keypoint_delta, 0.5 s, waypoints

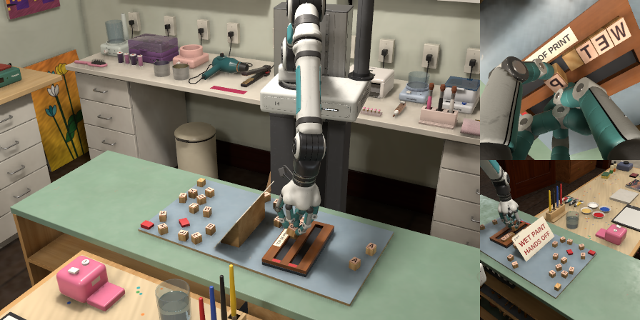R 121 853 1239, -12 99 7, 88 13 -45, 18, tips 0 -25 147, -14 4 119, 7 11 148, -7 11 148, 20 7 92. Base. Camera 927, -2 46 89, 100 4 0

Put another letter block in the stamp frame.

R495509502524504492497498507t500508497i497501496m497496497r503495497l500500501 B500500500
